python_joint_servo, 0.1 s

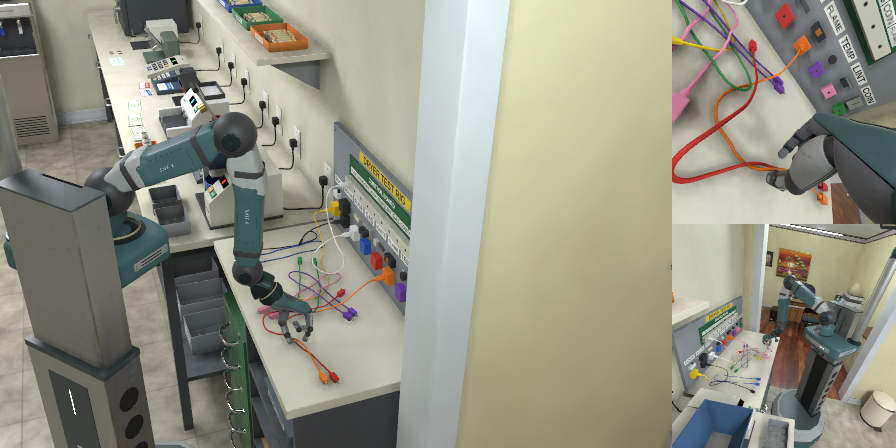R joints 63 57 128 -44 -21, 255 -385 843, -16 -16 -97, 69 -73 0, 12, tips 15 27 125, 15 66 125, 6 43 74. Torso joints 769. Base. Camera -946 -1194 2007, 75 44 -50, 50 -86 0
arm.servo_j([1.106, 0.998, 2.228, -0.766, -0.371])
arm.gripper.move(0.012)
arm.move_thumb(0.015, 0.027, 0.125)
arm.move_index(0.015, 0.066, 0.125)
arm.move_middle(0.006, 0.043, 0.074)
torso.move(0.769)
base.move(0.000, 0.000, 0.000)

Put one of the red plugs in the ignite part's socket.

arm.servo_j([1.104, 0.960, 2.250, -0.750, -0.370])
arm.move_thumb(0.015, 0.027, 0.124)
